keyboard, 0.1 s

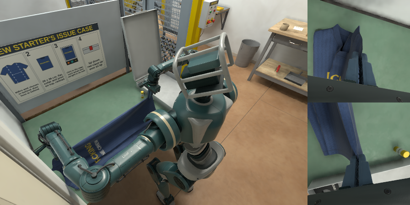R -13 740 811, -13 99 7, -71 -14 69, 3. L -446 738 367, -23 97 -3, -70 -14 70, 4. Base. Camera 907, 1 70 71, 100 -2 0

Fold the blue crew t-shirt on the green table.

R> a4 f6 w4 x1 L> a4 f6 w4 l1 x1
